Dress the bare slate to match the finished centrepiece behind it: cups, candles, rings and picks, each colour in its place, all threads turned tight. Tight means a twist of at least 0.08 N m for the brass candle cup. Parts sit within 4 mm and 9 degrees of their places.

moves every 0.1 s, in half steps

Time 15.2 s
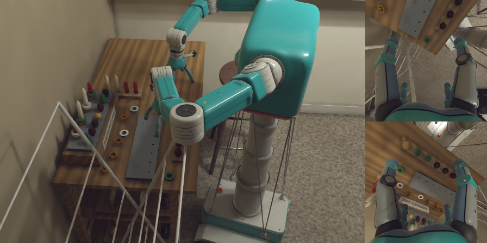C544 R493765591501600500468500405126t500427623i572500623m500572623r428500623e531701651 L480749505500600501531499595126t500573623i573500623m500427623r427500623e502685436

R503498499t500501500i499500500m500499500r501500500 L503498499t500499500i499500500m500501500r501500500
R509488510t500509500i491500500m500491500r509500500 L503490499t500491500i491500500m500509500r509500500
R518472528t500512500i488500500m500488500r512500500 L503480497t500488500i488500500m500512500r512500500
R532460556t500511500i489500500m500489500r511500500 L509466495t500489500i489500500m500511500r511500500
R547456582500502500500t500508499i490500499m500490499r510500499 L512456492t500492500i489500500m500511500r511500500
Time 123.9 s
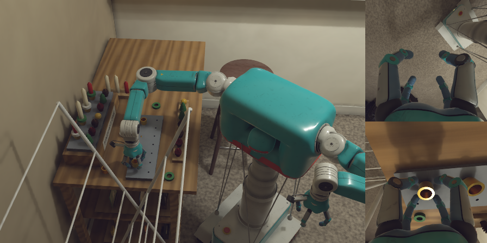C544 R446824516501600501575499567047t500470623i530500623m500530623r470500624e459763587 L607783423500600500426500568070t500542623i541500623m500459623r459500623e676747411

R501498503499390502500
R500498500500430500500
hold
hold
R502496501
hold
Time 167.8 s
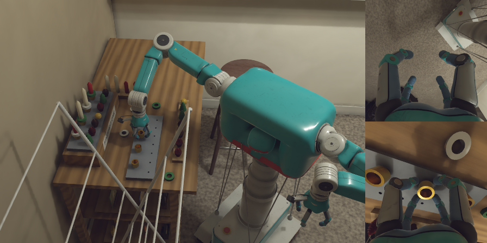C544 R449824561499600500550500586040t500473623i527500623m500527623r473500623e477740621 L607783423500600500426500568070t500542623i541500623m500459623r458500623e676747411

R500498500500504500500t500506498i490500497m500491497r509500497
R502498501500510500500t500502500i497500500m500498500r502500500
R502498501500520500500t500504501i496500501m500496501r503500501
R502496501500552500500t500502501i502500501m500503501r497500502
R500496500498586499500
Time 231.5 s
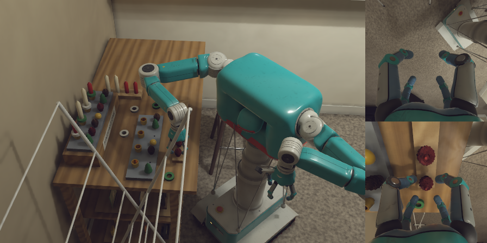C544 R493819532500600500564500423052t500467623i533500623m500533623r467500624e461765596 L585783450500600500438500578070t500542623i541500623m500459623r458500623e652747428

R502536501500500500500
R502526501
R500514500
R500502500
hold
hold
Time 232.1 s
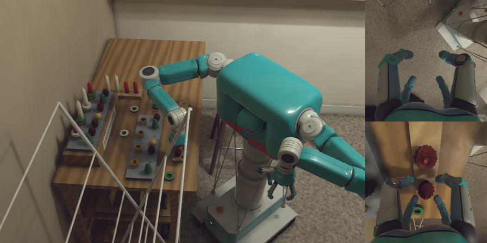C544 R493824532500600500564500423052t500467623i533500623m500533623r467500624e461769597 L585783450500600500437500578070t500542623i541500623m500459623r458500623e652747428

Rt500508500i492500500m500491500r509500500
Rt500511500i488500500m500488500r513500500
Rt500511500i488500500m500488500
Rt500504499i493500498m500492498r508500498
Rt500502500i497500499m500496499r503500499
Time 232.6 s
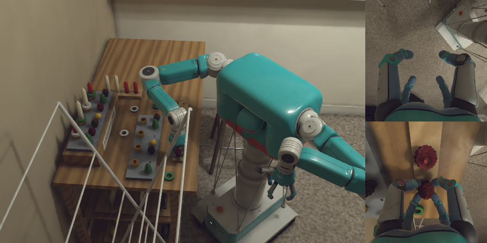C544 R493824532500600500564500423032t500477623i523500623m500522623r478500623e461769597 L585783450500600500437500578070t500542623i541500623m500459623r458500623e652747428

Rt500505498i492500497m500492497r509500497
Rt500512496i485500494m500485494r516500494
Rt500517492i477500488m500477488r524500488
R502486501
R501464503t500515493i479500490m500481490r520500490
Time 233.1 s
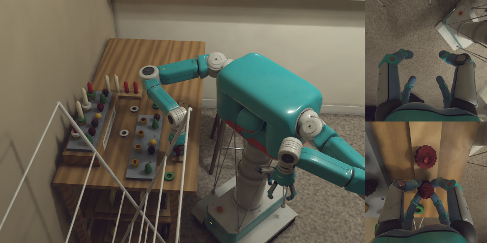C544 R493822532500600500564500423028t500478623i521500622m500520623r480500623e461768596 L585783450500600500438500578070t500542623i541500623m500459623r458500623e652747428

R490444498t500513494i481500492m500483492r518500491
R471436492i482499492m500484492r517499491
R445446482t500512494i483499492m500484493r517499492
R415468474i483499492m500485493r516499492
R401488467t500512495i483499493r516499493
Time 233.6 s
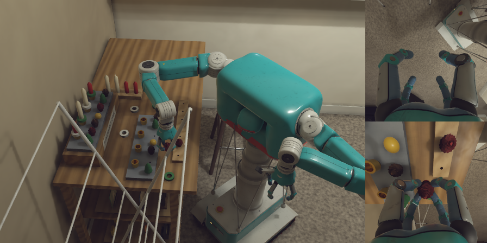C544 R478810527500600500564500423028t500478623i521500623m500520623r480500623e461761597 L585783450500600500438500578070t500542623i541500623m500459623r458500623e652747428

R398508468i484499493r515499493
R415520474i483499492r516499492
R443524481t500512494i483499492r516499492
R467516490i484499492r515499492
R488506497i484498493m501486494r515498493
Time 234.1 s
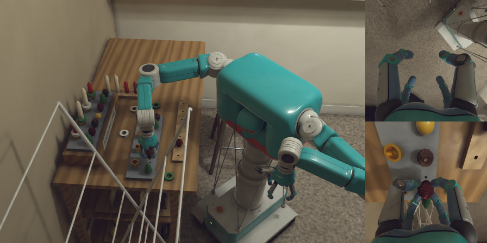C544 R461815521500600500564500423028t500478623i521500623m500520623r480500623e461763593 L585783450500600500438500578070t500542623i541500623m500459623r458500623e652747428

Ri483498493m501485493r516498493
Rt500513494i482498492m501484492r517498492
Rt500514494i481498491m501483492r518498492
R502500501i481498491m501483492r518498492
R502504501i481498491m501483492r518498492
R502506501i482498491m501483492r518498492
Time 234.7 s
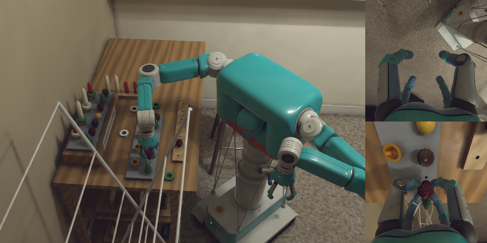C544 R461816521500600500564500423028t500478623i521500623m500520623r480500623e461764593 L585783450500600500437500578070t500542623i541500623m500459623r458500623e652747428

R500506500t500513494i482498491m501484492r517498492
R501506498i482498492m501484493r517498492
R503508499t500512494i483497492m501485493r516497492e501498498
R502508501t500513494i483497492m501485493r516497492
R501506503i483497492m501485493r516497492
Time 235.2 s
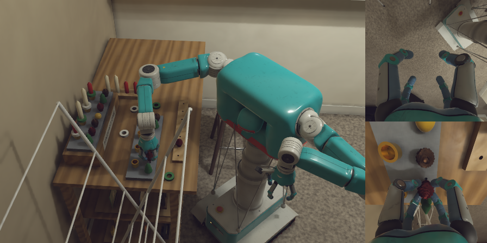C544 R462818521500600500564500423028t500478623i521500623m500520623r480500623e462764593 L585783450500600500437500578070t500542623i541500623m500459623r458500623e652747428

R501508503i483497492m501485493r516497492
R500506500i483497492m501485493r516497492
R500506500i483497492m501485493r516497492
R502504501i483497492m501485493r516497492
R502504501i483497492m501485493r516497492
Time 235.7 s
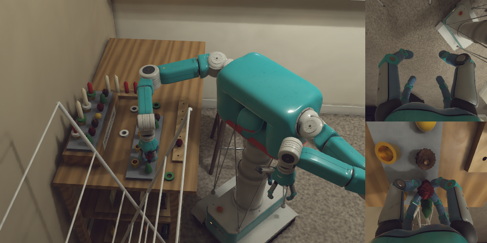C544 R461821521500600500564500423028t500478623i521500623m500520623r480500623e462765593 L585783450500600500438500578070t500542623i541500623m500459623r458500623e652747428

R503504499i482497492m501485493r516497492
R501504498i482497492m501485493r516497492
R500506500i482497492m501485493r516497493
R500508500i482497492m501485493r516497493
R500506500i482497492m501485493r516497493
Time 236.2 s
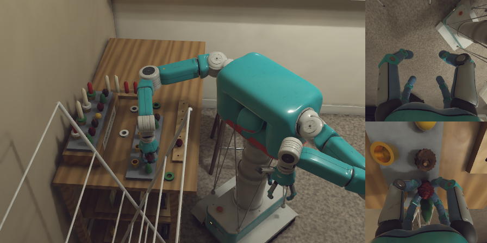C544 R461823521500600500564500423028t500478623i521500623m500520623r480500623e462766593 L585783450500600500438500578070t500542623i541500623m500459623r458500623e652747428

R502506501i483497492m502485493r516496492
R502506501i483496492m502485493r516496492
R500506500i483496492m502485493r516496492
R500508500i482496492m502485493r516496493
R500498500i482496492m502485493r516496493
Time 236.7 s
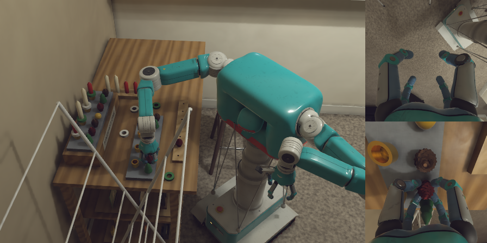C544 R461824521500600500564500423028t500478623i521500623m500520623r480500623e462767593 L585783450500600500437500578070t500542623i541500623m500459623r458500623e652747428

Ri482496492m502485493r516496493
Ri482496491m502485493r516496492
R502498501i482496492m502485493r516496493
Ri482496491m502485493r516496492
Ri482496491m502485493r516496492
Rt500508496i489497495m501491496r510497496
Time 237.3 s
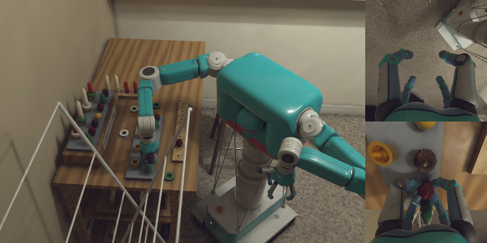C544 R461823521500600500564500423028t500478623i521500622m500520623r480500623e462767593 L585783450500600500438500578070t500542623i541500623m500459623r458500623e652747428

Rt500501500i498500500m500498500r502500500
Rt500499500i501500500m500501500r499500500
Rt500498500i502500500m500502500r498500500
Rt500497500i503500500m500503500r497500500
Rt500494500i506500500m500508500r492500500
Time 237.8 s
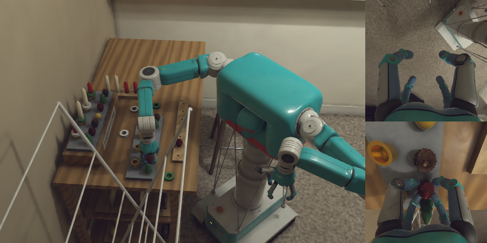C544 R462824521500600500564500423035t500475623i524500623m500523623r477500623e462767593 L585783450500600500438500578070t500542623i541500623m500459623r458500623e652747428

Rt500491500i509500500m500510500r490500500
Rt500494500
hold
hold
R502488501
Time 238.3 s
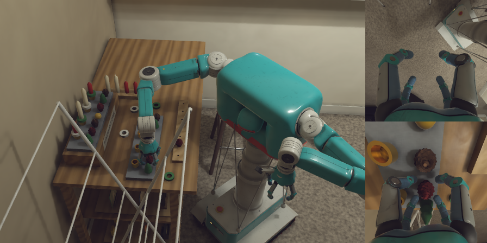C544 R462824521500600500564500423051t500468623i533500623m500532623r468500623e462767593 L585783450500600500438500578070t500542623i541500623m500459623r458500623e652747428

R504464502
R515440511
R539432530
R563438550
R585458566
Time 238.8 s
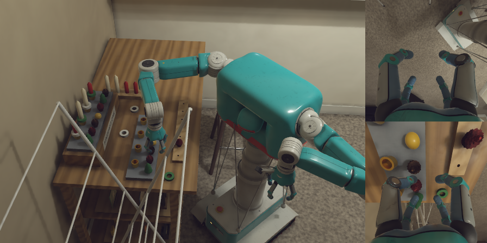C544 R471809528499600499564500423051t500468623i533500623m500532623r468500623e460761599 L585783450500600500438500578070t500542623i541500623m500459623r458500623e652747428

R594480574
R597498578
R587510569e500500535
R567518551e500504524
R543518532
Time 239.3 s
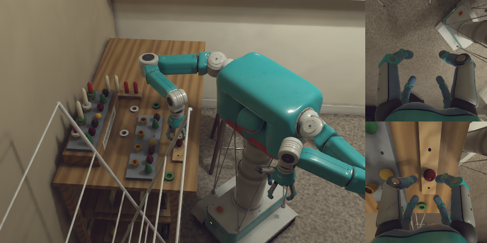C544 R493810546500600499564500423051t500468623i533500623m500532623r468500623e460760610 L585783450500600500437500578070t500542623i541500623m500459623r458500623e652747428

R520510515
R505502504501500498500
hold
hold
R501512498
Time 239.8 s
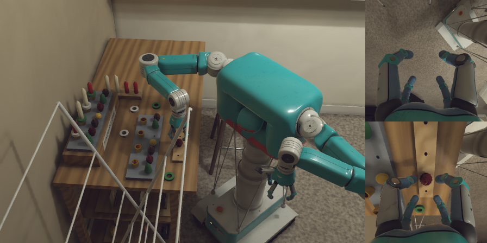C544 R494812547500600500564500423051t500468623i533500623m500532623r468500623e460761610 L585783450500600500438500578070t500542623i541500623m500459623r458500623e652747428

R501530498
R501540498
R502542501
R502536501
R500526500
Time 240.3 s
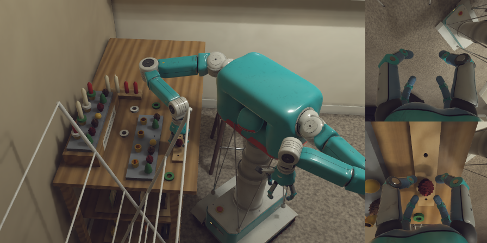C544 R494823546500600500564500423051t500468623i533500623m500532623r468500623e460767610 L585783450500600500438500578070t500542623i541500623m500459623r458500623e652747428

R502514501
hold
hold
hold
Rt500508500i492500500m500491500r509500500
Rt500512500i488500500m500488500r512500500
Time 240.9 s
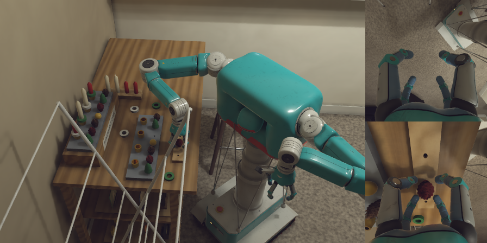C544 R494824546500600500564500423044t500471623i530500623m500529623r471500623e460768610 L585783450500600500437500578070t500542623i541500623m500459623r458500623e652747428

Rt500511500i488500500r511500500
Rt500504499i493500498m500493498r507500498
Rt500510496i485500494m500484493r516500493
Rt500516491i478500488m500476487r523500487
R499486502t500516492r522500488
